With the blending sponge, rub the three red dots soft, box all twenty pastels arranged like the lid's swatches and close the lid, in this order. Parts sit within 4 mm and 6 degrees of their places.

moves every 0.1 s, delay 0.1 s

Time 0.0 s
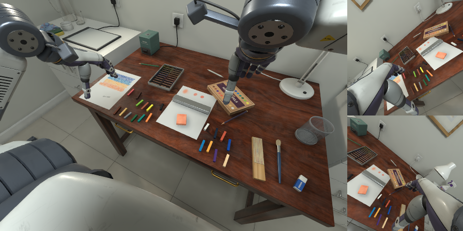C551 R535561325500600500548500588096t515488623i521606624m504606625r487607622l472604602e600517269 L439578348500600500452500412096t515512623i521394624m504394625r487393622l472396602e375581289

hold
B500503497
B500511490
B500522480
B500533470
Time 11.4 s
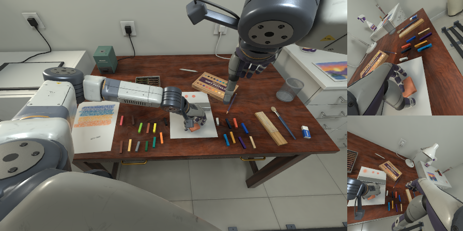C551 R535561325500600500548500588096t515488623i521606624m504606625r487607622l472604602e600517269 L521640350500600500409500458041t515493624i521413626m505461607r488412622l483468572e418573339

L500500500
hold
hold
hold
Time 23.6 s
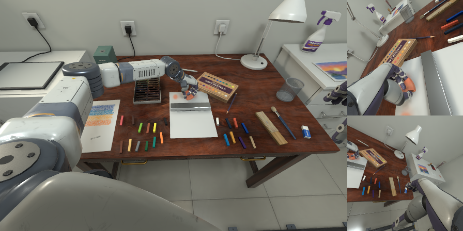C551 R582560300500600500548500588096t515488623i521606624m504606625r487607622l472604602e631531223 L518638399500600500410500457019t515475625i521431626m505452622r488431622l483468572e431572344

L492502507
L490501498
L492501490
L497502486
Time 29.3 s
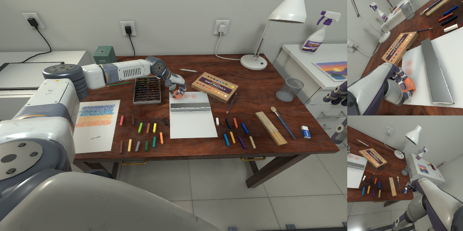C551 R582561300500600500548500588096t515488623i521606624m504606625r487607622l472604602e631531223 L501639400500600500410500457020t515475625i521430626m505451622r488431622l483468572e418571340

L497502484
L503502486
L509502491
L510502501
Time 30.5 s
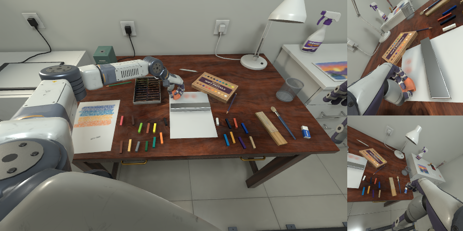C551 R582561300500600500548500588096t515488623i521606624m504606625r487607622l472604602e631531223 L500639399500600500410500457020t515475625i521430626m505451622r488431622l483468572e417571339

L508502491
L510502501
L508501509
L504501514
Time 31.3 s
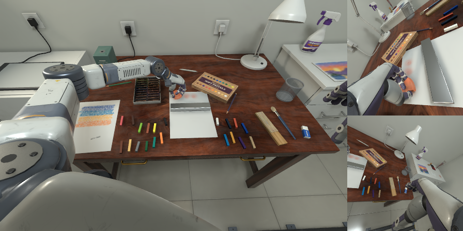C551 R582561300500600500548500588096t515488623i521606624m504606625r487607622l472604602e631531223 L501639400500600500410500457019t515475625i521431626m505451622r488431622l483468572e418571340

L498502485
L503502486
L508502491
L510502500
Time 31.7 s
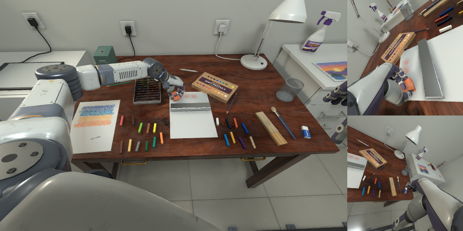C551 R582561300500600500548500588096t515488623i521606624m504606625r487607622l472604602e631531223 L501639396500600501410500457020t515475625i521430626m505451622r488431622l483468572e416571339

L508502509
L503501514
L497501514
L492501507
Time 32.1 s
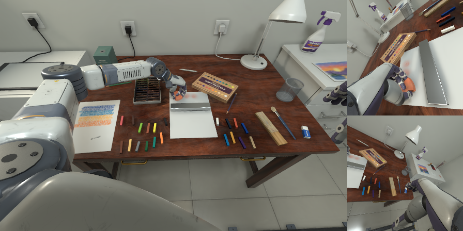C551 R582561300500600500548500588096t515488623i521606624m504606625r487607622l472604602e631531223 L503639398500600500410500457019t515475625i521431626m505452621r488431622l483468572e419572340

L490501499
L492501490e489495497
L497502485
L504502486
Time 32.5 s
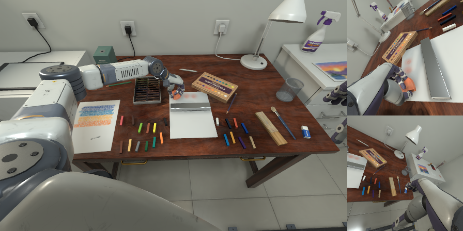C551 R582561300500600500548500588096t515488623i521606624m504606625r487607622l472604602e631531223 L500639399500600500410500457020t515475625i521430626m505451622r488431622l483468572e417571339

L509502491
L510502501
L508501509
L503501514
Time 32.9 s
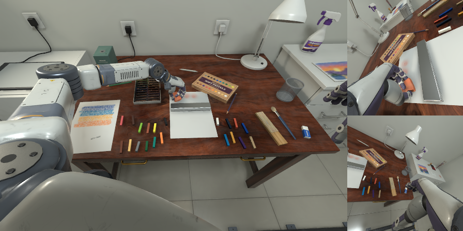C551 R582561300500600500548500588096t515488623i521606624m504606625r487607622l472604602e631531223 L503639396500600500410500457019t515475625i521431626m505452621r488431622l483468572e418571340

L497501514
L492501507
L490501499
L492501490
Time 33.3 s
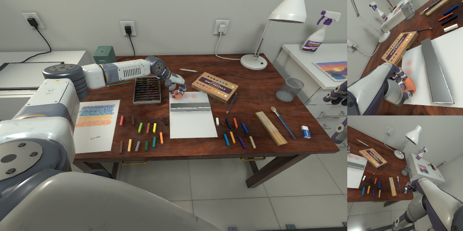C551 R582561300500600500548500588096t515488623i521606624m504606625r487607622l472604602e631531223 L502639400500600500410500457019t515475625i521431626m505452622r488431622l483468572e419571340

L497502485
L503502486
L509502491
L510502500
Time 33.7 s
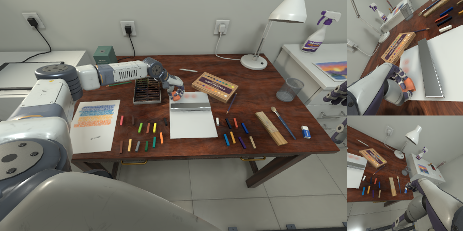C551 R582561300500600500548500588096t515488623i521606624m504606625r487607622l472604602e631531223 L501639396500600501410500457020t515475625i521430626m505451622r488431622l483468572e416571339

L508502509
L502501514
L497501514
L492501507
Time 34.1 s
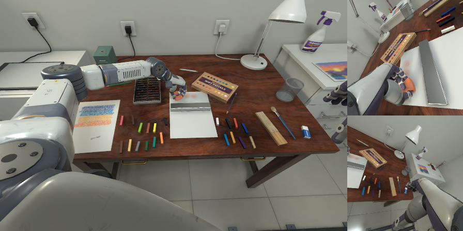C551 R582561300500600500548500588096t515488623i521606624m504606625r487607622l472604602e631531223 L503639398500600500410500457019t515475625i521431626m505452621r488431622l483468572e419571340

L491501499
L492501490e489494497
L497502485
L503502486
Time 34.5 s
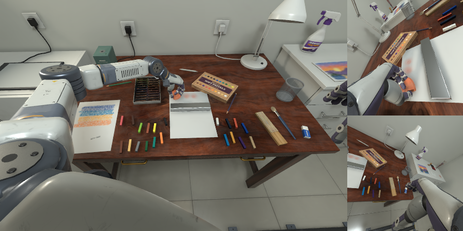C551 R582561300500600500548500588096t515488623i521606624m504606625r487607622l472604602e631531223 L500639399500600500410500457020t515475625i521430626m505451622r488431622l483468572e417571339

L508502490
L507502494
hold
L502501498
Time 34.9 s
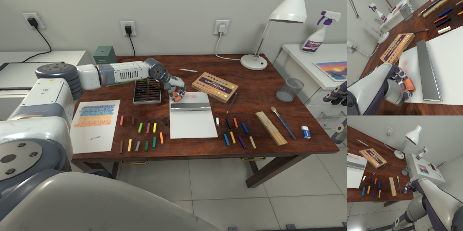C551 R582561300500600500548500588096t515488623i521606624m504606625r487607622l472604602e631531223 L502639395500600501410500457019t515475625i521430626m505451622r488431622l483468572e416570339

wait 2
Lm500506495
hold
Lm500505495
Lm501503496
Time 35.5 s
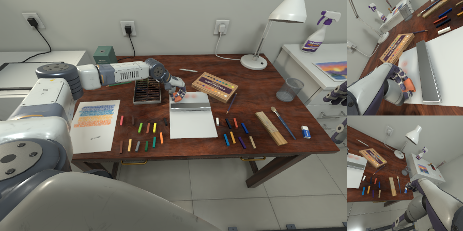C551 R582561300500600500548500588096t515488623i521606624m504606625r487607622l472604602e631531223 L502639394500600500410500457018t515476625i521431626m504455618r488432622l483468572e416570339

Lm501503496
Lm500503496
Lm500502496
Lm500501496
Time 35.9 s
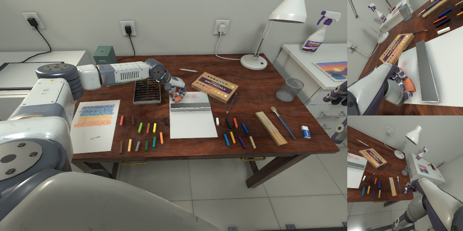C551 R582561300500600500548500588096t515488623i521606624m504606625r487607622l472604602e631531223 L502639394500600500410500457016t515476625i521431625m505459613r488432622l483468572e416570339

Lm500501496
Lm500501497
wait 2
L500491501
L501480498
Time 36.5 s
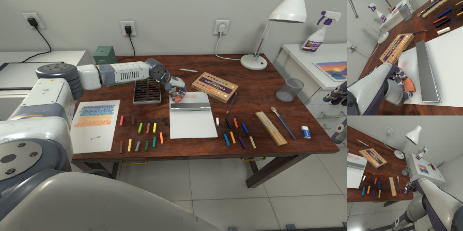C551 R582561300500600500548500588096t515488623i521606624m504606625r487607622l472604602e631531223 L502639394500600500410500457015t515476625i521431625m505461608r488432622l483468572e416570339

L506468486
L512464470
L520473453
L524488441
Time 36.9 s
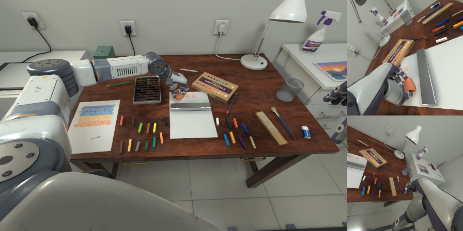C551 R582561300500600500548500588096t515488623i521606624m504606625r487607622l472604602e631531223 L505628389500600500410500457015t515476625i521431625m505461608r488432622l483468572e413566338

L527499435
L527503435e507502503
L525511440e512509504
L522520448e516515504
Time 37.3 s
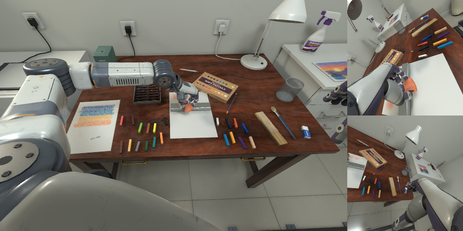C551 R582561300500600500548500588096t515488623i521606624m504606625r487607622l472604602e631531223 L515626364500600501410500457015t515476625i521431625m505461608r488432622l483468572e413566338

L514530467
L506532486
L501524498
L499514500
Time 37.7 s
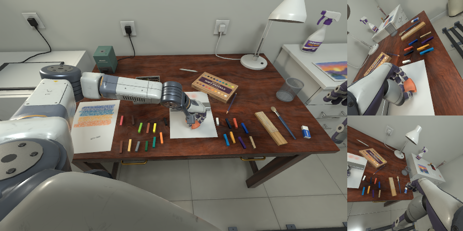C551 R582561300500600500548500588096t515488623i521606624m504606625r487607622l472604602e631531223 L521637349500600500410500457015t515476625i521431625m505461608r488432622l483468572e418573339

hold
L500502500
hold
hold
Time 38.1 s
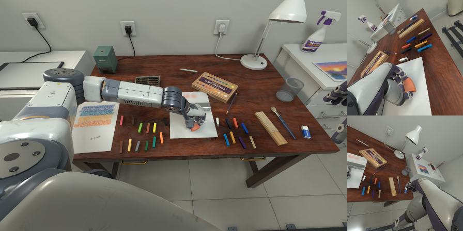C551 R582561300500600500548500588096t515488623i521606624m504606625r487607622l472604602e631531223 L521639350500600500410500457015t515476625i521431625m505461608r488432622l483468572e418574339

hold
Lt500515500i500490500r500490500
hold
Li500490500r500490500
Li500492500r500491500
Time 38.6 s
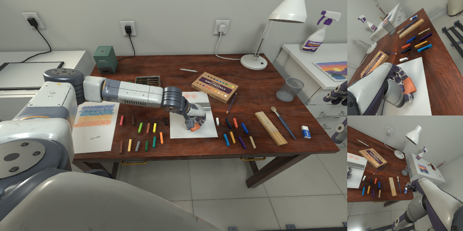C551 R582561300500600500548500588096t515488623i521606624m504606625r487607622l472604602e631531223 L521639350500600500410500457029t515486625i521424626m505461608r488424622l483468572e418574339

hold
hold
hold
hold
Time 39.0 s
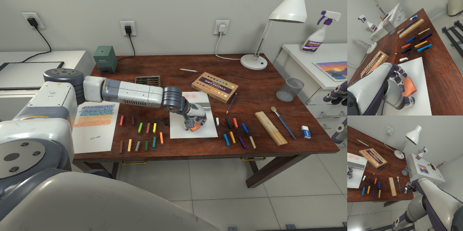C551 R582561300500600500548500588096t515488623i521606624m504606625r487607622l472604602e631531223 L521639350500600500410500457038t515491625i521416626m505461608r488416622l483468572e418574339

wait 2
L500494500
L500487500
L500477500
L500471500
L500473500
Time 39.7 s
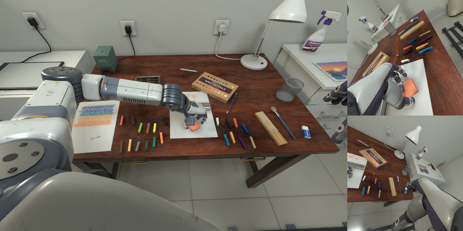C551 R582561300500600500548500588096t515488623i521606624m504606625r487607622l472604602e631531223 L521634349500600500410500457038t515491625i521416626m505461608r488416622l483468572e417572339

L500483500
L500493500
L500497500
hold
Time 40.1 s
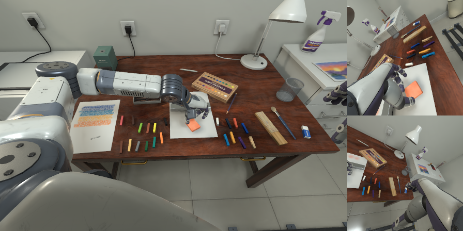C551 R582561300500600500548500588096t515488623i521606624m504606625r487607622l472604602e631531223 L521627350500600500410500457038t515491625i521416626m505461608r488416622l483468572e416569339

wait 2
Li500499500
Lt500505501i499493501m500501494r500506498
Lt500512500i496486500m501501483r500524489l499499497
Lt500517499i495483499m501499475r502542467l499498495
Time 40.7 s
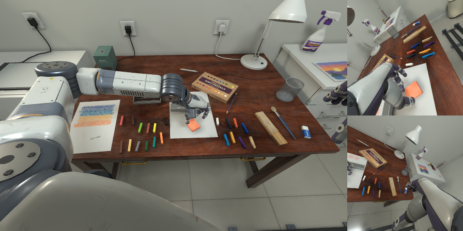C551 R582561300500600500548500588096t515488623i521606624m504606625r487607622l472604602e631531223 L521626350500600500410500457042t515494625i521411626m505462604r488419621l483468572e416569339

Lt500515498i495487498m501496477r502536453l497495491
Lt500510498i497492498m500494484r502517460l497495491
Lt500505499i499497499m500496492r501504477
Lr500500492
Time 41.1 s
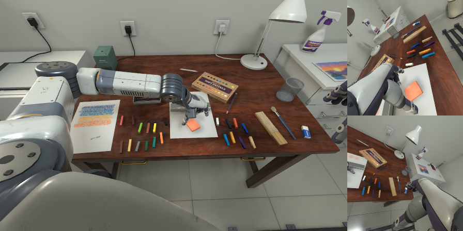C551 R582561300500600500548500588096t515488623i521606624m504606625r487607622l472604602e631531223 L521626350500600500410500457068t515510624i515396624m506459577r490460576l480463563e416569339

Lr500500496l500499499
L496500499t500488502i500511502
L489501498500501500500
L476501495500502500500t500486500i500513501
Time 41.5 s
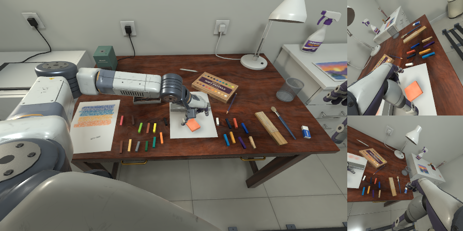C551 R582561300500600500548500588096t515488623i521606624m504606625r487607622l472604602e631531223 L521626349500600500410500457068t515510624i515397625m506457574r490459567l479461560e416569339

L461502492500504499500t500490495i500511493
L450503488500505499500t500491490i500510489
L445504487500505498500t501489483i501511483
L444503487500506498500t501490486i501510488
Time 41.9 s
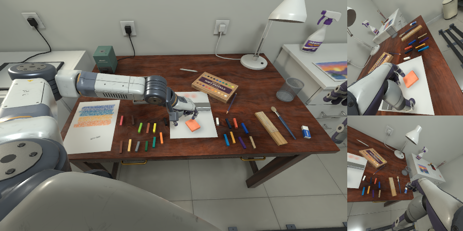C551 R582561300500600500548500588096t515488623i521606624m504606625r487607622l472604602e631531223 L504627346501600501407501463040t515491618i515417617m506457574r490459567l479461560e397564329

L444504487500506499500t501488491i501510493
L444503487500506499500t501489497i501510498
L443504487500505499500t501488499i501512500
L444503488500505499500i501510500
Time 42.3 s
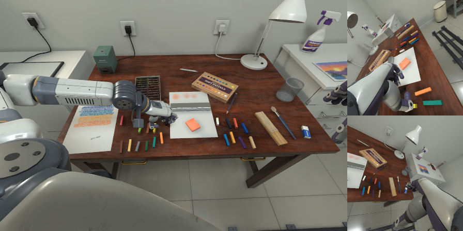C551 R582561300500600500548500588096t515488623i521606624m504606625r487607622l472604602e631531223 L484628341503600501405503469022t517479607i517428608m506457574r490459567l479461560e383557315

L444504487501506499500i501505500
L445504488501506499500t500497500i500503500e478476453
L445504488500506499500t500503500i501503499r500500499e482481453
L450504489500506499500t500498498i501509497m500500498r500500497l500500498
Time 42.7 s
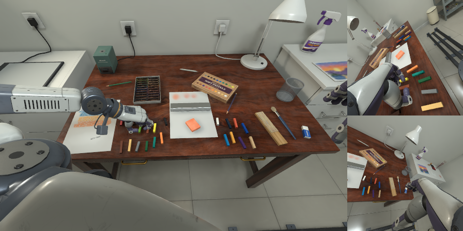C551 R582561300500600500548500588096t515488623i521606624m504606625r487607622l472604602e631531223 L462630336505600502403505476009t517470606i518437608m506457574r490459567l479461560e372546296

L456508490500505499500t500498500i500501500m500499500r500500499l501500500
L469511493500504499500t500496500m500500501l500500501
L482515496r500500501l500500501
L493514499
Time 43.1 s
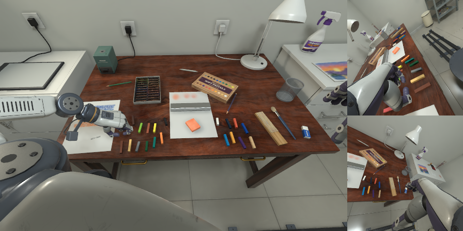C551 R582561300500600500548500588096t515488623i521606624m504606625r487607622l472604602e631531223 L444633332507600501402507482006t517469606i518440607m506456574r490459565l479461559e368543282

L498509500i500499500
L500504500
hold
hold
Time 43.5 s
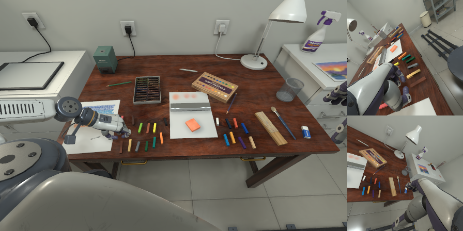C551 R582561300500600500548500588096t515488623i521606624m504606625r487607622l472604602e631531223 L442637332507600501402507483005t517467606i518438608m506457575r490459566l478461559e368544283

hold
L502503493500502500500
L503507486500504500500
L503511482
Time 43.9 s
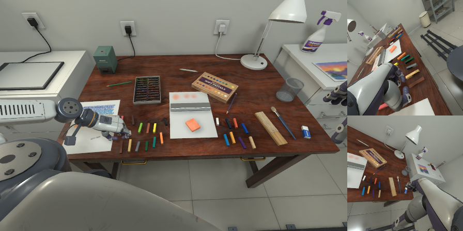C551 R582561300500600500548500588096t515488623i521606624m504606625r487607622l472604602e631531223 L442638330507600501401507485005t517467606i518438608m506457575r490459566l478461559e368544283

L503512483
L502511488
L501508494
hold
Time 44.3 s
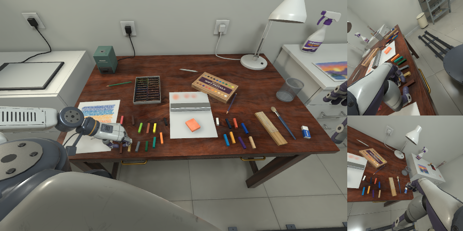C551 R582561300500600500548500588096t515488623i521606624m504606625r487607622l472604602e631531223 L443642324507600501401507487005t517467606i518438608m506457575r490459566l478461559e368544283

L500501499
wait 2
Lt500495500i500505500
hold
Li500505500
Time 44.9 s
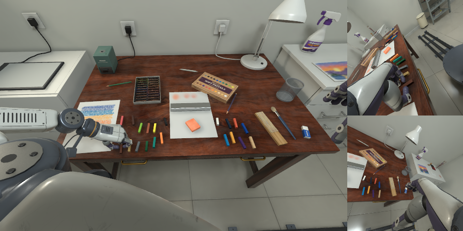C551 R582561300500600500548500588096t515488623i521606624m504606625r487607622l472604602e631531223 L443643324507600501401507487002t517465606i518440608m506457575r490459566l478461559e368544284

Li501505500
Lt500503500i500501499
Lt501500499i501503498m500500498r500500498l501500499
L500496500m500500497r500500497l501500497
